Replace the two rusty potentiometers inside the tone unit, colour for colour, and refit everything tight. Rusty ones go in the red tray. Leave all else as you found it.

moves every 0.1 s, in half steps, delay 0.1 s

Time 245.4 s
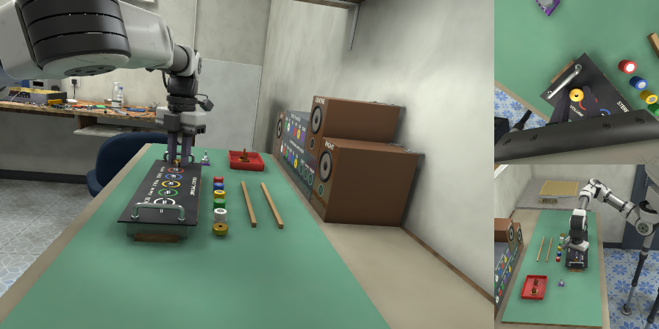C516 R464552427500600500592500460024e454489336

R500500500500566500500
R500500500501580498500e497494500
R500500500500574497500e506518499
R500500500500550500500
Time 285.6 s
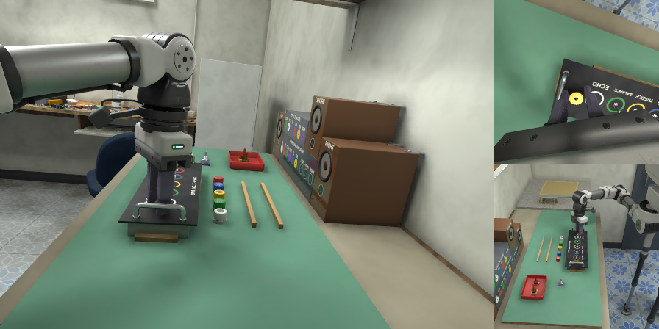C516 R471552363499600499438500578028e416512293

hold
hold
hold
hold
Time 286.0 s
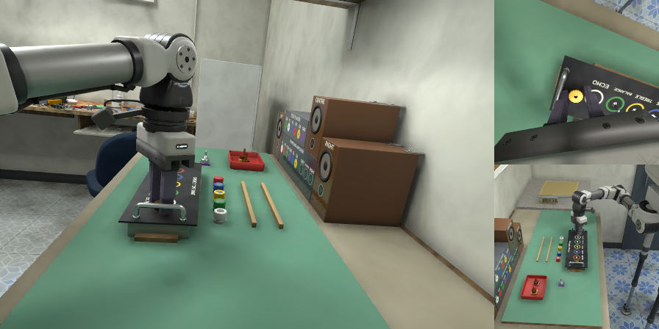C516 R472552363500600500437500578029e417512293

R502500501500500500471
hold
hold
hold
hold
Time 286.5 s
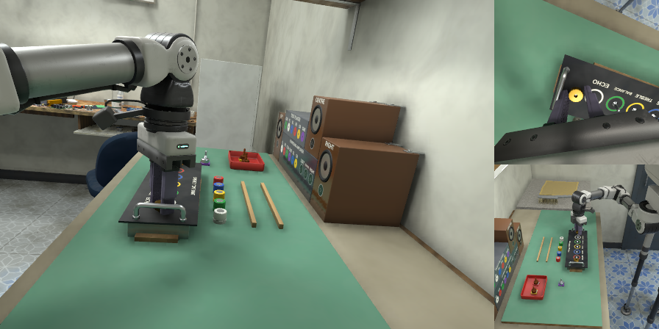C516 R472552364500600500437500577029e417512293

hold
R499500502500512500500
R499500502500544500500e492478497
R499500502500578500500e484442498
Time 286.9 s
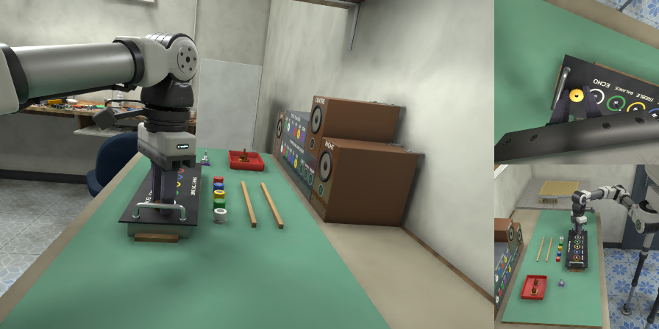C516 R472552363500600499439501579024e417511293

R499500502500600500500
R499500502501610498500
R499500502501614498500
R499500502500614500500
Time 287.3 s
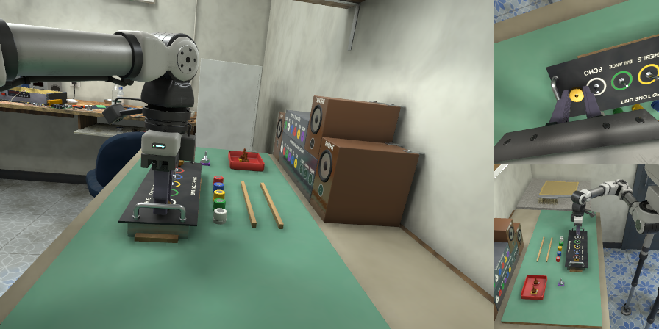C516 R472552363500600500502500600024e415502293

R499500502500612500500e491460506
R499500502500612500500e493474502
R499500502500614500500
R499500502500614500500
